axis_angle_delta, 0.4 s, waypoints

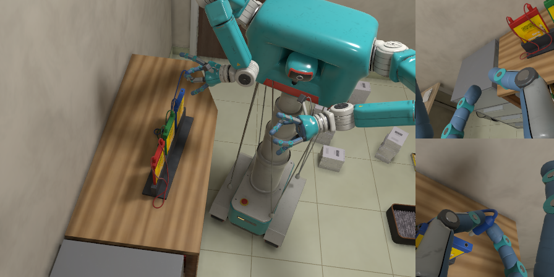R 342 -331 304, 15 -94 -32, -99 -12 -11, 6, tips 0 -8 122, 76 0 122, 0 11 121, -78 0 121. L 477 35 325, 62 -75 -21, -77 -64 0, 16, tips 0 15 123, 96 0 108, 0 -15 123, -96 0 108. Base. Camera 1236 119 1196, -58 -23 -78, -44 90 6

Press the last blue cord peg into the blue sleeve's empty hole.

right position: -1.8 -2.3 -3.8; rotation: -0.76 0.49 0.43 11.8; gripper: 0.0; thumb: 0.0 2.3 -1.8; index: 0.0 0.0 0.0; middle: 0.0 -3.4 -2.9; ring: 0.0 0.0 0.0
left position: 0.0 -0.1 0.0; thumb: 0.0 0.0 0.0; index: -0.1 0.0 0.0; middle: 0.0 0.0 0.0; ring: 0.0 0.0 0.0
base: 0.0 0.0 0.0
